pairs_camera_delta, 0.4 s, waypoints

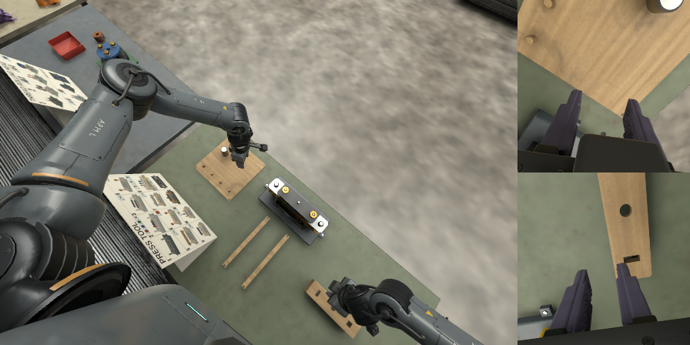R 258 404 709, 0 36 93, -69 68 -26, 29. L -68 -53 894, 0 36 93, 30 -89 35, 48. Base. Camera 939, 0 -36 -93

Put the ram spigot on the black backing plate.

R: position x=+0 y=+0 z=+0 | L: position x=-100 y=-69 z=+49 rotation rx=+0.2 ry=-10.3 rz=-26.3 | base forward=+0 left=+0 turn_left=+0.0
